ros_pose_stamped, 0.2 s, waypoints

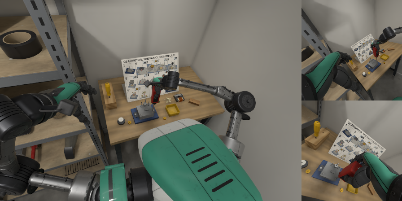R 486 -41 246, 0 3 -100, 100 3 0, 35, tips 21 21 124, 20 72 126, 4 70 125, -13 67 121, -27 66 109. L 277 253 458, 14 -36 -92, -96 17 -21, 90, tips 15 6 124, 21 -99 125, 4 -100 125, -12 -100 122, -28 -100 105. Base. Camera -26 160 850, 60 -21 -77, -21 -97 11
right_pose: {position: {x: 0.4856, y: -0.0406, z: 0.2463}, orientation: {x: -0.698, y: -0.716, z: -0.010, w: 0.009}}
right_gripper: {position: 0.0348}
right_thumb: {thumb_x: 0.0213, thumb_y: 0.0214, thumb_z: 0.1241}
right_index: {index_x: 0.0201, index_y: 0.0721, index_z: 0.1256}
right_middle: {middle_x: 0.0040, middle_y: 0.0702, middle_z: 0.1251}
right_ring: {ring_x: -0.0128, ring_y: 0.0670, ring_z: 0.1213}
right_little: {little_x: -0.0275, little_y: 0.0662, little_z: 0.1092}
left_pose: {position: {x: 0.2770, y: 0.2531, z: 0.4578}, orientation: {x: 0.615, y: -0.763, z: 0.188, w: 0.061}}
left_gripper: {position: 0.0902}
left_thumb: {thumb_x: 0.0153, thumb_y: 0.0057, thumb_z: 0.1244}
left_index: {index_x: 0.0208, index_y: -0.0994, index_z: 0.1253}
left_middle: {middle_x: 0.0041, middle_y: -0.0996, middle_z: 0.1253}
left_ring: {ring_x: -0.0124, ring_y: -0.1000, ring_z: 0.1217}
left_little: {little_x: -0.0282, little_y: -0.0998, little_z: 0.1048}
base: {forward: 0.0000, left: 0.0000, turn_left: 0.000}

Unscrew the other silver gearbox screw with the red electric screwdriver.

right_pose: {position: {x: 0.4836, y: -0.0402, z: 0.2603}, orientation: {x: -0.697, y: -0.717, z: -0.011, w: 0.008}}
right_gripper: {position: 0.0196}
right_thumb: {thumb_x: 0.0204, thumb_y: 0.0624, thumb_z: 0.1071}
right_index: {index_x: 0.0201, index_y: 0.0472, index_z: 0.1175}
right_middle: {middle_x: 0.0048, middle_y: 0.0589, middle_z: 0.1213}
right_ring: {ring_x: -0.0119, ring_y: 0.0619, ring_z: 0.1198}
right_little: {little_x: -0.0274, little_y: 0.0661, little_z: 0.1092}
left_pose: {position: {x: 0.2755, y: 0.2529, z: 0.4577}, orientation: {x: 0.614, y: -0.763, z: 0.191, w: 0.065}}
left_gripper: {position: 0.0903}
left_thumb: {thumb_x: 0.0153, thumb_y: 0.0048, thumb_z: 0.1242}
left_middle: {middle_x: 0.0041, middle_y: -0.0994, middle_z: 0.1253}
left_ring: {ring_x: -0.0125, ring_y: -0.0998, ring_z: 0.1217}
left_little: {little_x: -0.0282, little_y: -0.0997, little_z: 0.1049}
base: {forward: -0.0001, left: -0.0001, turn_left: -0.001}
